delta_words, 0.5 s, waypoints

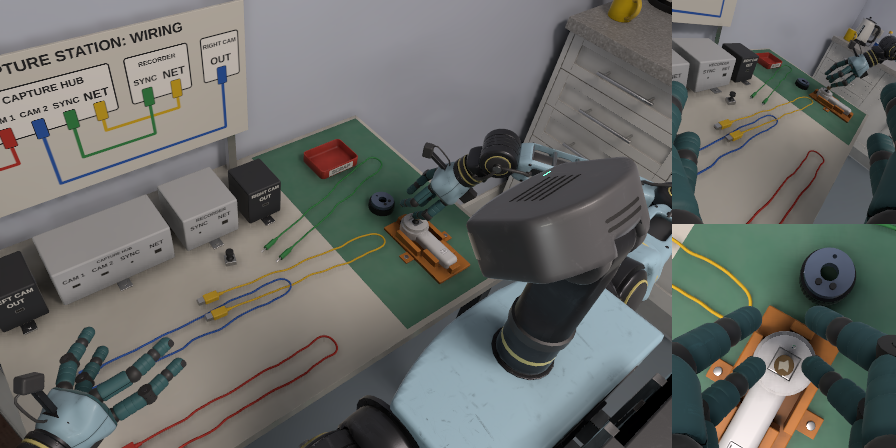R 233 802 826, -52 82 22, 40 0 92, 25, tips 19 -21 131, 19 20 131, -19 20 131, -19 -21 131. L -208 651 368, 37 7 93, 87 -39 -31, 112, tips 19 66 131, 19 -66 131, -19 -66 131, -19 66 131. Base. Camera 897, 6 73 68, 100 -8 0

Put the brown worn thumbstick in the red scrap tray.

R left 1 down 20 near 1 close 1t500500500i500500501m500501500r500501500 L right 0 B500500500
